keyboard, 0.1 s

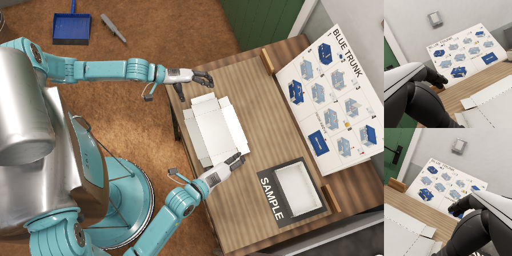R 108 1117 251, 29 82 49, 84 -47 29, 96, tips 15 -12 123, 21 106 124, 4 106 125. L 21 1118 505, 53 82 -22, -84 47 -29, 96, tips 15 12 123, 21 -106 124, 4 -106 125. Base. Camera 1220, 0 95 32, 100 0 0

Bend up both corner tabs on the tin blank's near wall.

R> f13 w2 L> d2 f13 s2
